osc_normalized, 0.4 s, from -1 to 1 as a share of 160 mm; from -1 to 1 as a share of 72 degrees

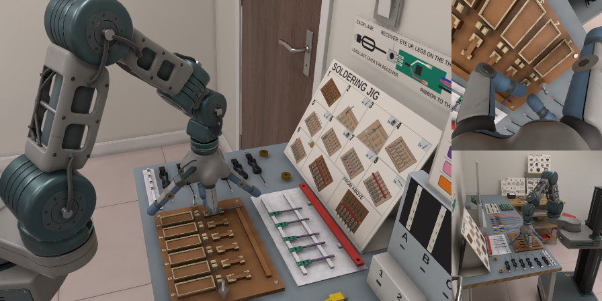R 452 138 839, -3 -1 -100, -20 98 0, 8, tips 0 -14 127, 124 0 138, 0 13 127, -124 0 138. Base. Camera 454 -601 1459, 5 84 -53, 100 -7 -2

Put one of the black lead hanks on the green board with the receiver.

[-0.026, 0.034, 0.181, 0.001, -0.001, -0.054, 0.89, 0.000, 0.000, 0.000, 0.000, 0.000, 0.000, 0.000, 0.000, 0.000, 0.000, 0.000, 0.000, 0.000, 0.000, 0.000]
